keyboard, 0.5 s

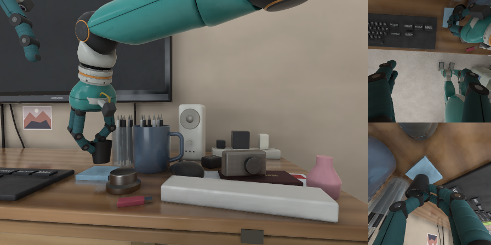R -211 67 434, -24 91 35, -68 10 -72, 0, tips 0 -9 145, 12 4 147, -12 4 147. L -310 -97 310, 0 100 0, 100 0 -10, 126, tips 0 75 145, 12 -74 147, -12 -74 147. Camera 146, 0 4 100, 100 0 0

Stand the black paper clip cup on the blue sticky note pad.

R> a5 f21 w4
